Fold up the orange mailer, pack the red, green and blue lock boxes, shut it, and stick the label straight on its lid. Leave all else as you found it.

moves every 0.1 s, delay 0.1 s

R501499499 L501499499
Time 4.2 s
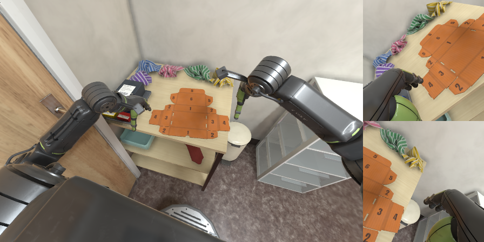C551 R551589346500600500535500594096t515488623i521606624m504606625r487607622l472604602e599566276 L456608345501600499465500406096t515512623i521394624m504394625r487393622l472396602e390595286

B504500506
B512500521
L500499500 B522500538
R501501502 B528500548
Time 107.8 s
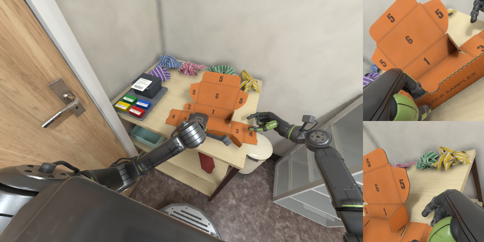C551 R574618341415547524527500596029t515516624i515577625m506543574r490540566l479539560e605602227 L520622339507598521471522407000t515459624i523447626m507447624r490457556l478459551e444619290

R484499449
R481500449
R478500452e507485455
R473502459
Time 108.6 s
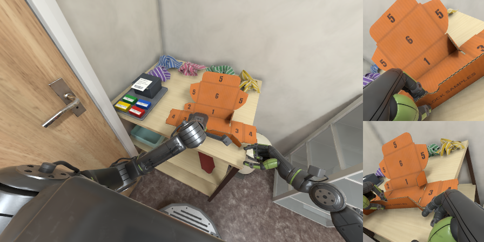C551 R556620310416547526530500595029t515516624i515577625m506543574r490540566l479539560e606599202 L520622340507598521471522407000t515459624i523447626m507447624r490457556l478459551e444619290

R507500544
R505500535
R499501524
R494500520
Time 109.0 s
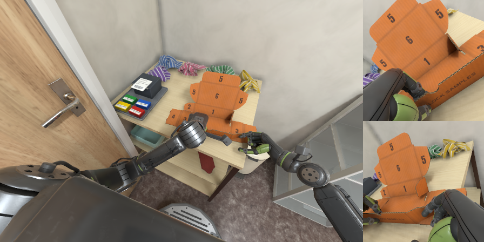C551 R558620325415546526529500596028t515516624i515576625m506543574r490540566l479539560e604604216 L520622340507598521471522407000t515459624i523447626m507447624r490457556l478459551e444619290

R489499518i500501501
R485499514
R482500510t500503500i500499500
R482500508t501509499i501492499m500500499r500500499l500500498
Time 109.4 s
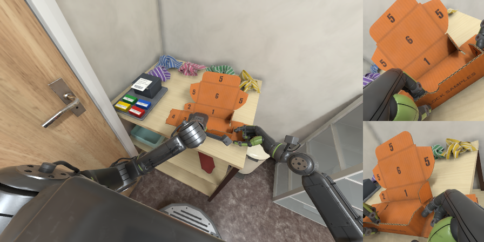C551 R553620332415546526529500596029t515516624i515577626m506543574r490540566l479539560e600607223 L520622340507598521471522407000t515459624i523447626m507447624r490457556l478459551e444619290

R483499506t501515498i501486498m500500497r500500497l501500497
R485499504t501519496i502482496m500500497
R488499503t500509499i501491498m500500497r500500497l501501497
R492499502t500505499i500495499m500500497r500500497
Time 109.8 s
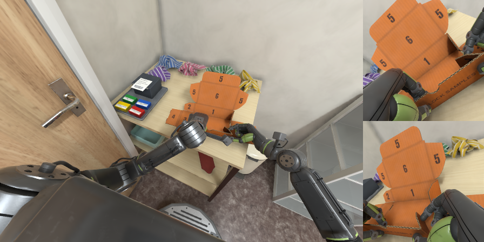C551 R546620334415547526529500596007t515531622i516562623m507543571r490540563l479539557e597610225 L520622340507598521471522407000t515459624i523447626m507447624r490457556l478459551e444619290

R494499501t502506499i500498500m500500497l500500498
R495500501t502509499i500496500m500500497r500500497l500500498
R496500501t502510498i500495499m500500497r500501498
Rt502511497i500493498m500501498r500501498l500501498
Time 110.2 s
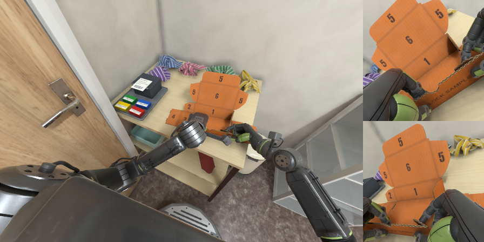C551 R544620335415547526529500596002t515534623i516559623m507543567r490540560l479540554e596610226 L520622340507598521471522407000t515458624i523447626m507447624r490457556l478459551e444619290

Rt502509498i501494499m500501498r500501498
Rt502508498m500501498l500501498
Rt503511497i501493498m500501498r499501498
R499499500t503511496l500501499
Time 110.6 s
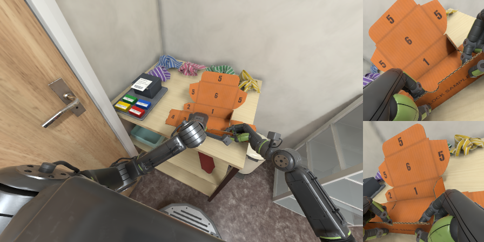C551 R544620335415547526529500596000t515537622i517555623m507544564r490541557l478541552e596610226 L520622340507598521471522407000t515458624i523447626m507447624r490457556l478459551e444619290

Rt503512496i501493497r500501499l500501499
Rt503514495i502490496m500500499r500501499
hold
R499499500t503514495
hold
Ri501489496
hold
hold
Rt504515495
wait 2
R500499503500499500500t502508497i501493498
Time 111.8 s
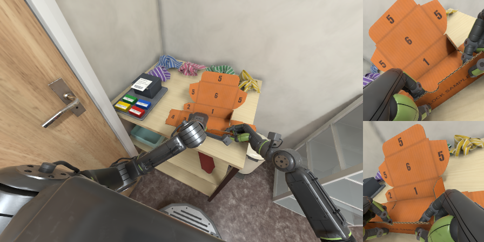C551 R544620334415547526529500596000t515539623i516555623m507545562r490543556l478542551e596610225 L520622340507598521471522407000t515458624i523447626m507447624r490457556l478459551e444619290

R502498506500497500500t500501500i500499500
R503498507t500498500i500502500 Lt506465480i495522489m498517491
R504499505t500501500i500501500
R507499503t501501499i500502500
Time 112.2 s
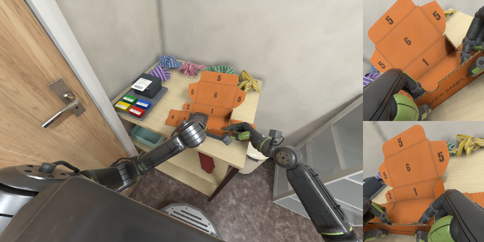C551 R545620336415547523527500596002t515533624i516557624m507545562r490543556l478542551e597609227 L520622340507598521471522407000t515458624i524447626m506447625r490457556l478459551e444619290

R511499502t501503499i500500499
R515499501t500495499i499509501m500499503r500499502l500499502
R518499499t500496499i499511501m500499505r500500503l500498504
R521499497t500492499i499514501m500499504r500499503l500499503
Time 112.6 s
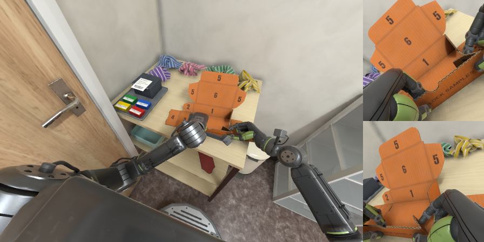C551 R551620336415547524527500596013t515526624i516565624m507544565r490542558l478541553e600607227 L520622340507598521471522407000t515458624i524447626m506447625r490457556l478459551e445619290

R523500495t500493500i500508501m500500506r500499506l501499505 L499506498
R526500496t500492500i500506501m499500506l501499504 L499503498
R527499497t500494501i500505501m499500506l501499504 L500499499499501501500
R523497499500503499500t500497501r500500502 L502499499500503501500
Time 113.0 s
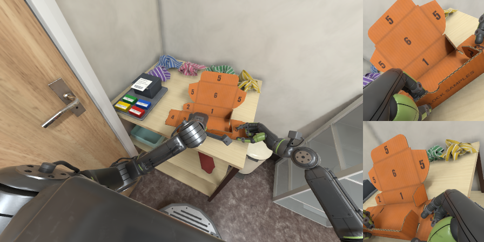C551 R562620334415547524527500596026t515518624i515575626m506543573r490541564l479539558e603604223 L520621339506598520470521407000t515459624i524447626m506447625r490457556l478459551e445619290

R516496500500506499500r500500502 L504499500500506500500
R516494499499509498500l500500501 L505499501500509500500
R518493499499511498500r500499501 L505499502500511500500
R516494500500510498500 L506499501500510499500m499515491
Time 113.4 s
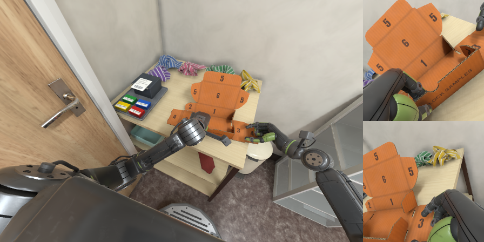C551 R569618334419549532537500593029t515517625i515577626m506543574r490541565l478539559e605603221 L522621340507598520461521410000t516459624i524447626m506448625r490457556l478459551e444619291

R511496500500507499500 L504499501500507499500
R506497500 L501503501500504500500
L500506500m501513493
L499506499
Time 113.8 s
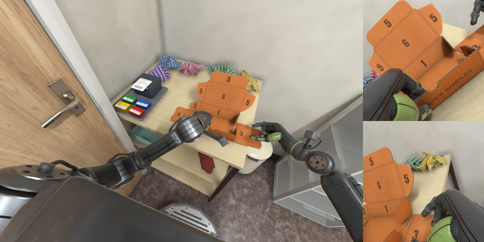C551 R574617335422549539545500589028t515517625i515577626m506543574r490540566l478539560e606602218 L524622340510598520453522414000t515459624i524447626m503448624r490457556l478459551e442618293

hold
Lm504511494
hold
Lt505465480i494523488m502513493
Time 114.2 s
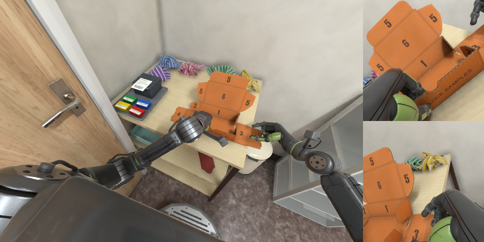C551 R574617335422549539545500589028t515517625i515577626m506543574r490540566l478539560e606602219 L524622341510598520453522414000t516459624i524447626m506448625r490457556l478459551e442618293

Rt500499500i500502500 Lm499514491
Rt500490501i500513499m500500507r500500503 L500506499
Rt499472498i501527495m498520531r499506523l501498509 Lm497515491
Rt499458490i504541487m498558540r496536546l498514537
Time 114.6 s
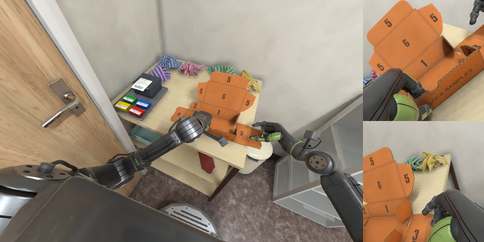C551 R574617335422549539545500590048t515505625i515591625m506546587r490540573l479538562e606602219 L524622341510598520453522414000t516459624i524447626m506448624r490457556l478459551e442618293

Rt501462484i505537484m498581523r494572541l493554542
Rt500474484i504524487m500561503r495582512l489584513 Lt504465480m500514492
Rt499488490i502511493m501529494r501549495l491566490
Rt500496495i501504497m500512495r504518493l498533479
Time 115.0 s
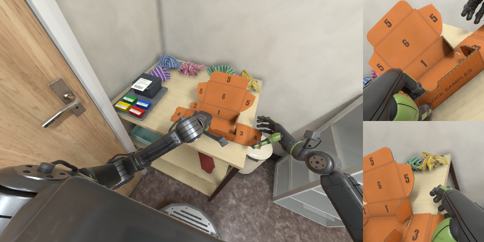C551 R574617335422549539545500590096t514465608i520628608m504624611r485622610l469615594e606602219 L524622341510598520453522414000t515459624i524447626m505448624r490457556l478459551e442618293

Rt501499498m500506497r503508495l501510489
R498500502
R494503507500499500500r500505497
R489505512500497500500
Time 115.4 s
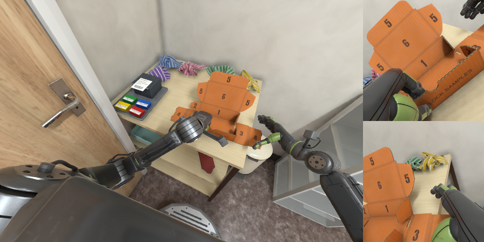C551 R573618336422549538544500590096t515464606i521630607m504630608r487630605l469625583e606602220 L524622341510598520454522414000t515459624i524447626m506448624r490457556l478459551e442618293

R485506516500496499500
R481506517500496499500
R478504516500497500500
R477502513
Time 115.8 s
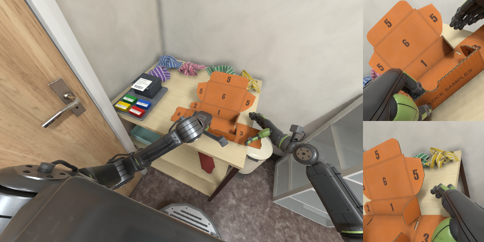C551 R565620343420550534539500592096t515464606i521630607m504630608r487631605l469625583e602605228 L524622340510598520453522414000t516459624i524447626m506448624r490457556l478459551e442618293

R475500512
R477499510
R482500506
R487500503t500506506i501490508m500491508r500490508l502493508
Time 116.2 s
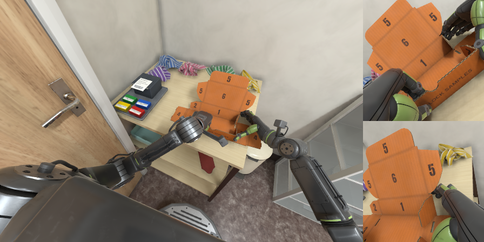C551 R556620347420550534539500592096t513464606i520630607m504630608r488631605l469625583e597608233 L523622341510598520454522414000t515459624i524447626m506448624r490457556l478459551e442618293

R490500501t502512510i501488510m500488510r500487510l502491510
R493500500i501488510m500488510r500487510l502492509
R494500499t504507506i501501498m500487508r500488508l501490508
R494501499500501500500t504498497i501504496m500487507r500488507l501489509
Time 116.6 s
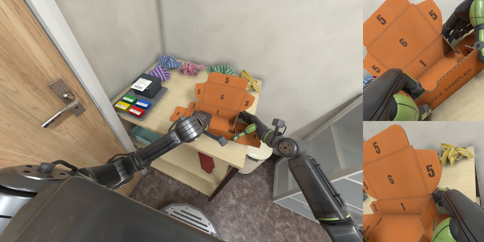C551 R555620346420550533538500593096t511468611i520620615m504616620r488616617l472614595e597608234 L523622341510598520454522414000t515459624i524447626m506448624r490457556l478459551e441618293

R495500499m500487505r500487505l500489508
R498499499t504499499i500501500m500497501r500494501l500490506 Lt503466481
R498499498t504508506i500496502m500502498r500505498l500505496
R498498497t503510508i500495503m500501499l500506496
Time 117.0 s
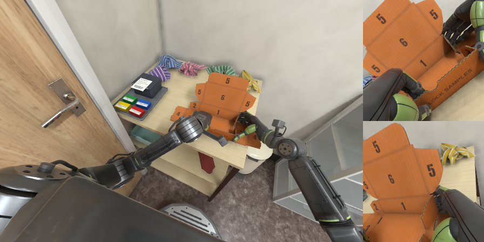C551 R555620346420550533538500592096t512465608i520623613m504610623r488607620l473604602e597608233 L523622341510598520454522414000t515459624i524447626m506448624r490457556l478459551e442618293

R498498497t503507505i500498501l499505497
R499499498t504503501m500496501
R500499498t502502501i500497502m501493502r500499500l500498501
R501498498t501502501i501496503m501492503l500498501
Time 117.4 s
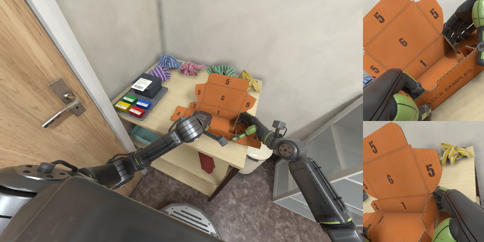C551 R555620345420550533538500592096t513472613i520621614m504610623r488612619l472609599e598608232 L524622341510598520454522414000t515459624i524447626m506448625r490457556l478459551e442618293

R501498497i500496503l500498501
Rt500503502i500496502m500493502
R500499498t500504502i500495502m500491502
Rt500504502i500496502m500491502
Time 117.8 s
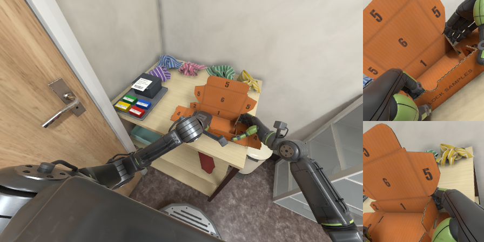C551 R555619344420550534539500592096t513476616i521615617m504608625r488611619l472607600e598608231 L524622341510598520454522414000t515459624i524447626m506448625r490457556l478459551e442618293

Rt500504502i500497502m500491502
Rt500504502i500497502m500491502
Rt500504502i500497502
Rt500505502m501491501 Li494524487m499514492
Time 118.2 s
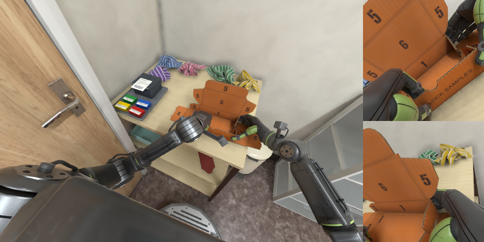C551 R556619344420550534539500592096t513479618i521611620m504606626r488611619l472607600e598608231 L523622341510598520454522414000t515458624i524447626m506448625r490457556l478459551e442618293

Ri500498501m501490501
Rt500505502i500498501
L501505498
Rm500489501 L500502498
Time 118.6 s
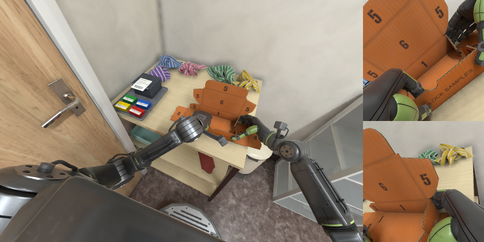C551 R556619344420550533539500592096t513481618i521609621m504606626r488611619l472607600e598608231 L523622341510598520454522414000t515459624i524447626m509448625r490457556l478459551e442618293

Rm500488501 L500500498t501478490i497515493m497510495
L500500499t500496499i499503499m499502499
L500500498t500502500i499498500m500498500
Ri501498501m501487501 L500500498t499503500i499497500m501496500
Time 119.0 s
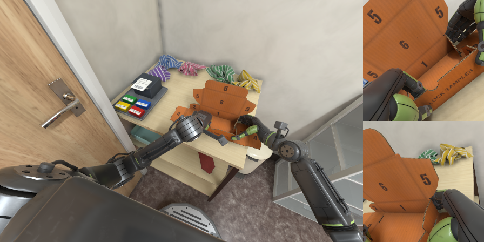C551 R555619344420550533538500592096t513481619i521609621m504606626r488611619l472607600e598608231 L523621341510598519453521414000t516460624i524445626m508446625r490457556l478459551e442618293

Lt499507500i500491500m501491499r500501501l500501501
Lt500512500i500487500m500489500r500501502l501502503
Lt500508500i499492499m498493500r500502506l501502505
Li499498499r500501504
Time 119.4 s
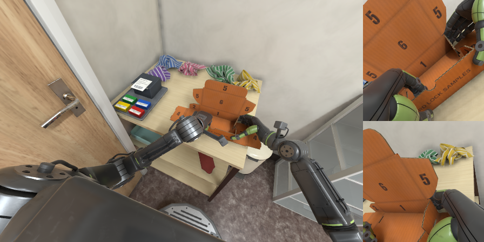C551 R555619344420550533538500592096t514480619i521608622m504605626r488611619l472607600e598608231 L523622340510598519453521414021t515470624i524434626m508435625r490459559l479461554e442618293

Ri500497501m500488501
Li500501500r500502503l500500502
Li500501500r500502503
Lm499500500r500501503l500500502
hold
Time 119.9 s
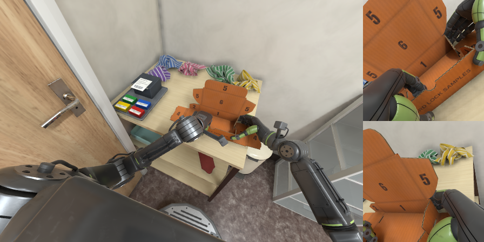C551 R555619344420550533538500592096t514480619i521607622m504605626r488611619l472607600e598608231 L523622340510598519453521414021t515471624i523436625m506435625r490461564l478461558e442618293

Lr500499502l500500502
L499495499
L499484499
L498472501
L493464504l501500500
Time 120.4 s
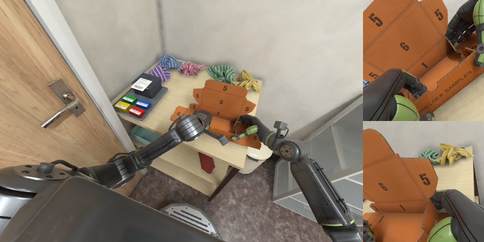C551 R555619344420550533538500592096t514480619i521607622m504605626r488611619l472607600e598608231 L523619340510598519453521414020t515471624i523436625m506435625r490460566l478461559e443617294

R499500499 L484464508
R499502499 L473472514
R499502500 L467482517
L472490515e478493507
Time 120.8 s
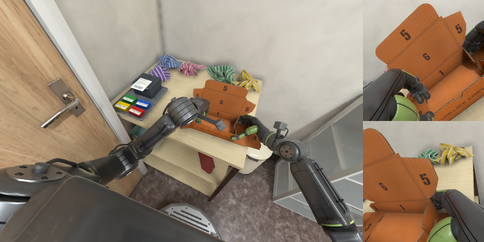C551 R555620344420549533539500592096t515480619i521607622m504605626r488611619l472607600e598608230 L515605345510598519453521414020t515471624i523436625m506435625r490460566l479461559e441612302

L480495511e483495504
R499500499 L491498505e492498502
hold
hold
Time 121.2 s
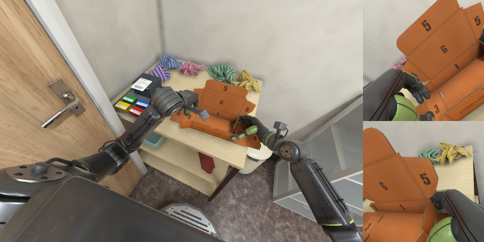C551 R556620344420550533538501592096t516480619i521607622m504605626r488611619l472607600e598608230 L508603349510598519453521414020t515471624i523436625m506435625r490460566l479461559e437611303

hold
Rt495505501m501488500 Li500499501
Lt500507502i500491502m500506496
Lt499521503i497476503m499517481
Rm501490501 Lt500533500i494467499m499519465
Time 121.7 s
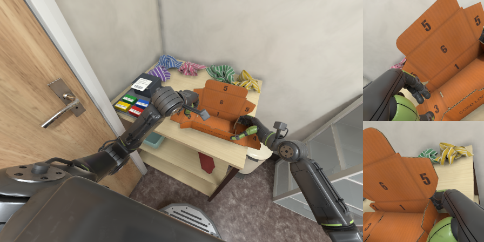C551 R555620344420550533538501592096t516480618i521607622m505605625r488611619l472607600e598608230 L508603349509598519453521414026t515475625i523429627m506440622r490460566l479461559e437611303

Lt501532497i494471496m500511461
Lt501521496i495483495m501504474
Rm500488501
Lm501501494
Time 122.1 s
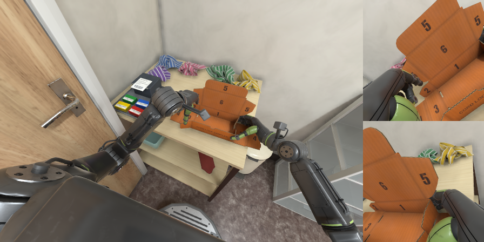C551 R555620344420550533539501592096t516480618i522607622m505605626r488611619l472607600e598608230 L508603349509598519453521414069t515510624i516396624m506456579r490460566l479461559e437611303

hold
Lm500500497
hold
hold
hold
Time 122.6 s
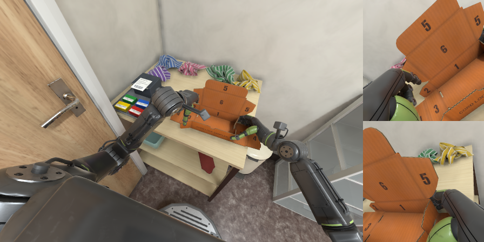C551 R555620344420550533539501592096t516480618i522607622m505605626r488611619l472607600e598608230 L508603349509598519453521414071t515512623i516394623m506457574r490460566l479461559e437611303

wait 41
L493499505498500496500t499483502i499519502
L487499512495499492500
L483501518492499489500t500485501i500516501
L482502521491499486500t500490500i500511500
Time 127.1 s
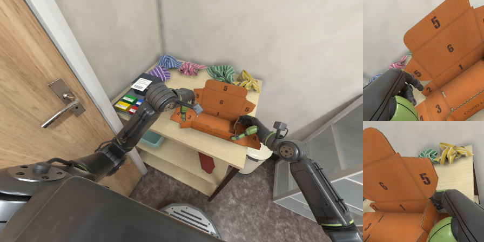C551 R555620344420550533539501592096t516480618i522607622m505605626r488611619l472607600e598608230 L504603354519597512456519412046t515496625i515413625m506457574r490460566l479461559e433611301

L483503523491499485500t500490500i500505500
L485503524490498486500t500495500i500505500
L488504524490498486500t500497500i500502500
L490505524491499485500t500502500i500501500
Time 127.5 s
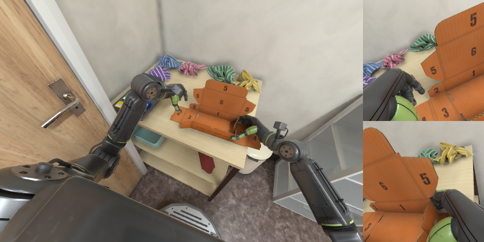C551 R555620344420550533539501592096t516480618i521607622m505605626r488611619l472607600e598608230 L499605364540592497461514409034t515488625i515420625m506457574r490460566l479461559e429612300

L493506523491498485500t500496499i500505499m500500499
L496506523491498485500t500498500i500501500m500499500
L501507524491500485500t501494499i501506499m500500499
L504508527491502486500t501500500i500498500m500500501
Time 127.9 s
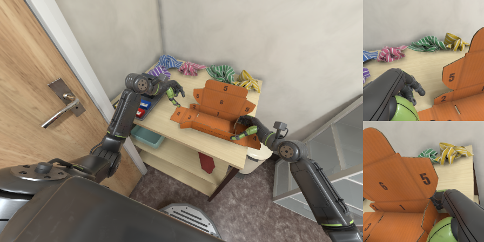C551 R556620344420550533539501592096t516480618i521607622m505605626r488611619l472607600e598608230 L499608375559579485465508407030t515485624i515423625m506456574r490460566l479461559e432611301

L507511530492502486500t500501500
L509512532492502485500
L509514531491502485500
L510515528492502486500
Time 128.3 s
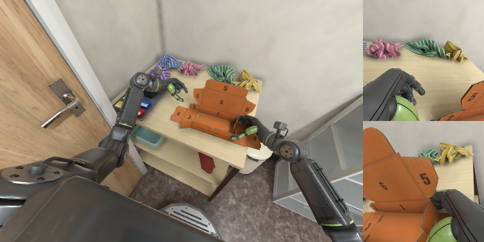C551 R555620344420550533539501592096t516480618i521607622m505605626r488611619l472607600e598608230 L503613388574561471461503408031t515485624i515421625m506456575r490460566l479461559e439606309

L512516519493501488500
L517516508494501490500
L525514496
L528510486499500499500
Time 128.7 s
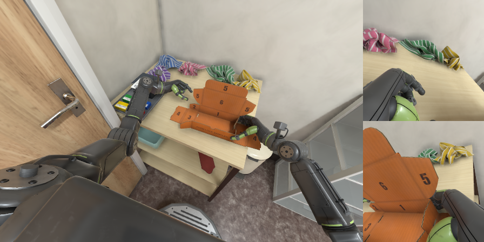C551 R555620343420550533538501592096t516480618i521607622m505605626r488611619l472607600e598608230 L512619392581547464459501409031t515485624i515421625m506456575r490460566l479461559e447602313

L515504481
L500501478
L493499477
L495499476
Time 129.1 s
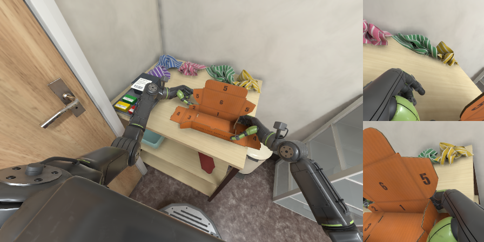C551 R555620344420550533538501592096t515480618i522607622m505605626r488611619l472607600e598608230 L515621383581547465460500408031t515485624i515421625m506456575r490460566l479461559e446610305

L501500477e492513483
Re502498500 L507500479t500499500i500501500e491509487
L512499483t500501500e495506490
L515499486t500501500i500500501
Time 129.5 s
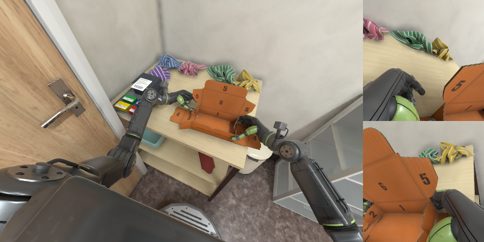C551 R555620343420550533538501593096t515480618i522607622m505605626r488611619l472607600e599607230 L517621375581547465460500408028t514482624i515422625m506456575r490460566l479461559e443614299

L515499490t501495500i500505500m500500499
L513499492t502490499i501512499m500500497r500500497l500500498e501501498
L512500493t504484498i502518497e500501499
L508499495t503486497i502514497m500500497r500500497l501500497
